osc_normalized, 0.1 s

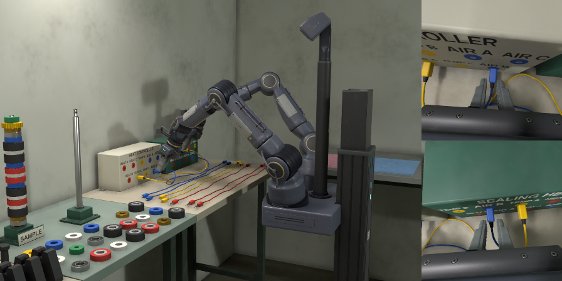R 646 -83 114, 51 -1 -86, -3 -100 0, 17. L 649 114 56, 50 1 -86, 1 -100 0, 17. Base. Camera -506 1948 526, 44 -88 -16, -90 -45 0

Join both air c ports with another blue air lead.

[-0.090, -0.053, 0.038, -0.001, -0.003, -0.132, 0.69, -0.084, 0.050, 0.032, -0.001, -0.003, 0.130, 0.69, 0.000, 0.000, 0.000]
